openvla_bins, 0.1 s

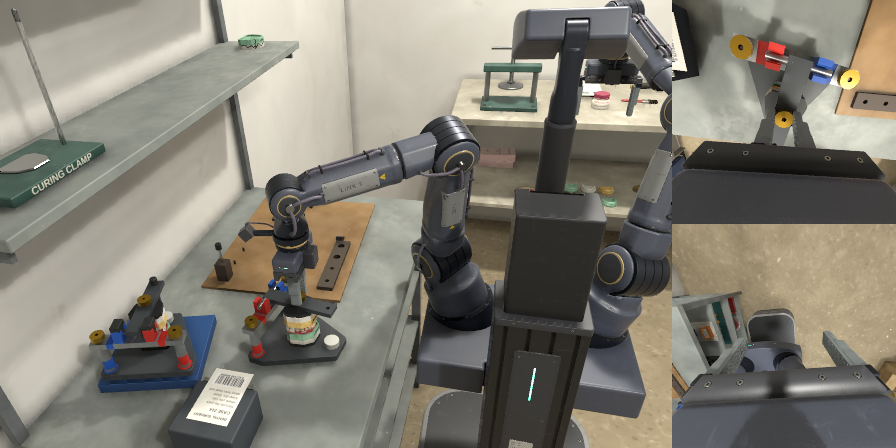R 667 -285 1292, 7 85 53, 96 8 -26, 110. L -75 141 1041, 7 85 52, 24 -52 82, 24. Base. Camera 799, -7 -85 -53

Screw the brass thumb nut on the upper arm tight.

128 128 128 128 128 128 255 128 128 128 131 165 150 43 128 128 128
